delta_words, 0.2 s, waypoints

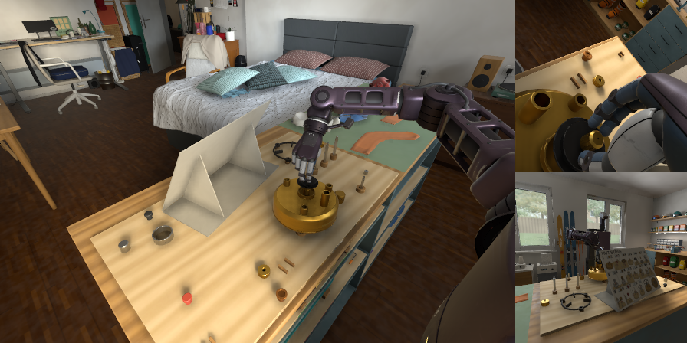R 136 408 561, 0 100 0, -48 0 -88, 22, tips 12 22 104, 20 57 105, 5 57 105, -9 34 55, -18 32 50. Base. Camera 573, -1 58 82, 100 1 0

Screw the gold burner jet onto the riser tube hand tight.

R right 0 tipaway 0 close 2t500502500i500498500m500498500r500500500l500500499 B500500500
